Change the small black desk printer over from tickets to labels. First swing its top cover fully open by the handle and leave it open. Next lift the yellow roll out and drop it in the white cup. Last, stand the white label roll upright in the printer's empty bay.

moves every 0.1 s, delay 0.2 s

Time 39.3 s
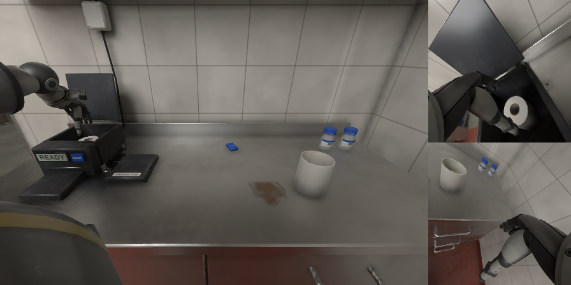C527 R582544273495600495571507570081t513490603i518589604m503590605r489590602l476588586e611529198 L390552391498600508526508404079t513506605i518415605m503414605r489416603l477418589e385517287

L500463462m500501500
L500471461i499500500
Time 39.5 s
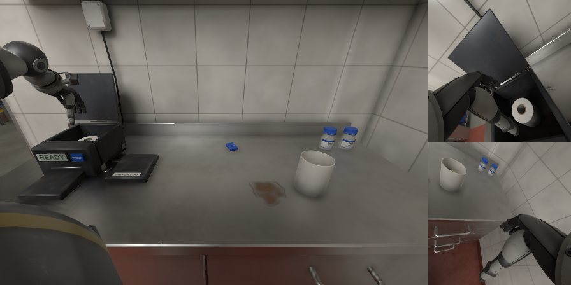C527 R582544273495600495571507570081t513490603i518589604m503590605r489590602l476588586e611529198 L390542386498600508526508404078t513506605i518415605m503415605r489415603l477418589e385515285

L500478469
L500488483
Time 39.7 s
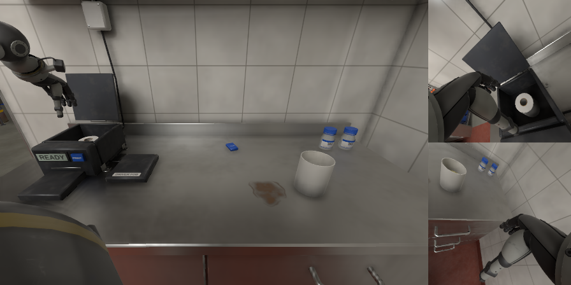C527 R582544273495600495571507570081t513490603i518589604m503590605r489590602l476588586e611529198 L390535378497600508526509404078t513506605i518415605m503415605r489415603l477418589e383512278

hold
Ll500498499
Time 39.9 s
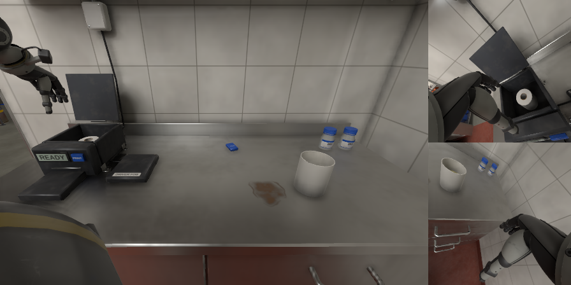C527 R582544273495600495571507570081t513490603i518589604m503590605r489590602l476588586e611529198 L390530372497600508526509404078t513506605i517415605m503415605r489415603l477418589e382510272

hold
hold
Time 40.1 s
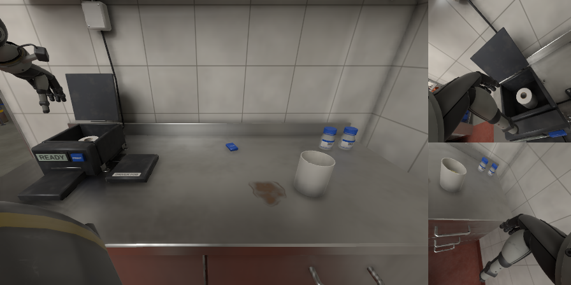C527 R582544273495600495571507570081t513490603i518589604m503590605r489590602l476588586e611529198 L390530371498600508526508404078t513506605i517415605m503415605r489415603l477417589e382510271

hold
hold
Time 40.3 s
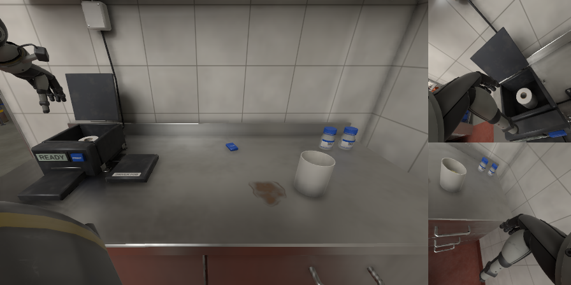C527 R582544273495600495571507570081t513490603i518589604m503590605r489590602l476588586e611529198 L390530371498600508526508404078t513506605i517415605m503415605r489415603l477416588e382510271

hold
hold
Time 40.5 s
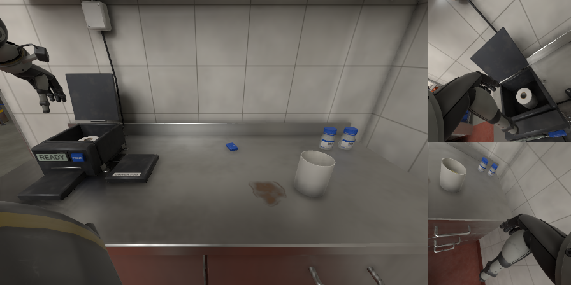C527 R582544273495600495571507570081t513490603i518589604m503590605r489590602l476588586e611529198 L390530371498600508526508404078t513506605i517415605m503415605r489415603l477416588e382510271

hold
hold
